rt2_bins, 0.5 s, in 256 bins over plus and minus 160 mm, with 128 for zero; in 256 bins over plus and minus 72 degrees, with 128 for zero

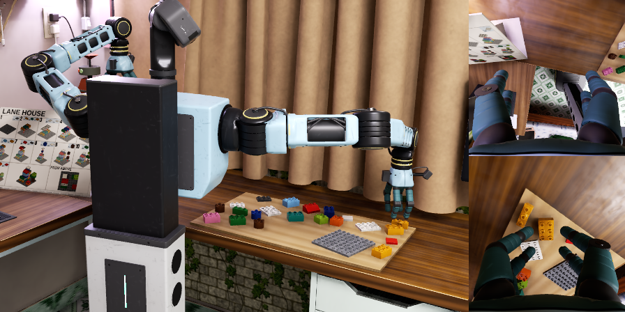R 451 -558 830, 0 0 -100, -92 -38 0, 39, tips 19 -27 131, 19 28 131, -19 28 131, -19 -27 131. L 452 349 1106, 0 0 -100, 0 -100 0, 112, tips 19 66 131, 19 -66 131, -19 -66 131, -19 66 131. Base. Camera -1283 -651 1453, 91 32 -27, 33 -94 1

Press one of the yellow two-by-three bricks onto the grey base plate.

0 128 131 106 127 128 129 166 128 128 128 128 128 128 128 128 128 128 128 128 128 128 128 128 128 128 0 128 128 128 128 128 128 128 128 128 128 128 128 128 128 128
